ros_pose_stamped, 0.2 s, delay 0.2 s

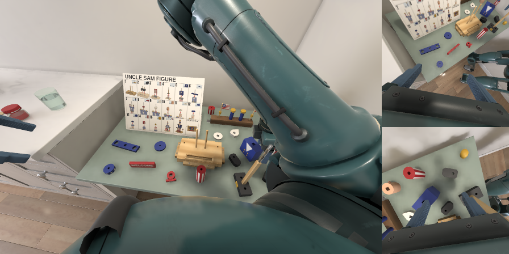R 228 -395 133, -11 -12 -99, -75 66 1, 77. L 461 248 284, 9 -56 -82, -99 -17 0, 110. Base. Head -26 45. Camera 102 -36 532, 63 -31 -71, -44 -90 0
right_pose: {position: {x: 0.2282, y: -0.3953, z: 0.1330}, orientation: {x: 0.412, y: -0.907, z: 0.032, w: 0.077}}
right_gripper: {position: 0.0771}
left_pose: {position: {x: 0.4611, y: 0.2477, z: 0.2837}, orientation: {x: 0.729, y: -0.616, z: 0.227, w: 0.193}}
left_gripper: {position: 0.1100}
base: {forward: 0.0000, left: 0.0000, turn_left: 0.000}
head: {pan: -0.457, tilt: 0.790}

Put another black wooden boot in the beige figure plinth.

right_pose: {position: {x: 0.1855, y: -0.4170, z: 0.0911}, orientation: {x: 0.254, y: -0.945, z: 0.049, w: 0.198}}
left_pose: {position: {x: 0.4612, y: 0.2475, z: 0.2838}, orientation: {x: 0.729, y: -0.616, z: 0.227, w: 0.193}}
base: {forward: 0.0000, left: 0.0001, turn_left: 0.000}
